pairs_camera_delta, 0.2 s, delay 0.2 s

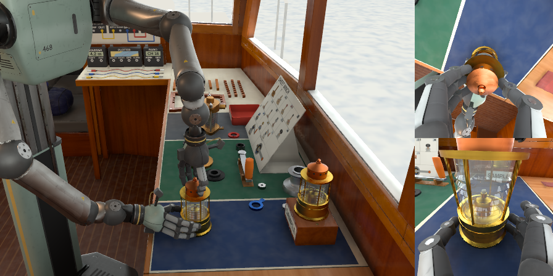R -57 253 1228, 94 15 30, 24 35 -91, 90, tips 0 -55 145, 23 74 147, 0 52 147, -23 49 146. L -35 139 1174, -1 88 47, 44 43 -79, 56, tips 0 35 145, 23 -31 146, 0 -39 147, -23 -31 146. Base. Camera 810, 0 -89 -45

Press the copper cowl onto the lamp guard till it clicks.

R: position x=-42 y=-14 z=-23 rotation rx=+0.2 ry=+0.0 rz=+0.0 grip=+17 thumb thumb_x=+0 thumb_y=-8 thumb_z=+0 index index_x=+0 index_y=-1 index_z=+0 middle middle_x=+0 middle_y=+11 middle_z=+0 ring ring_x=+0 ring_y=+11 ring_z=+0 | L: position x=+6 y=-42 z=-9 rotation rx=+0.2 ry=-3.9 rz=-2.5 grip=+17 thumb thumb_x=+0 thumb_y=+10 thumb_z=+0 index index_x=+0 index_y=-13 index_z=+0 middle middle_x=+0 middle_y=-9 middle_z=-1 ring ring_x=+0 ring_y=-13 ring_z=+0 | base forward=+0 left=+0 turn_left=+0.0
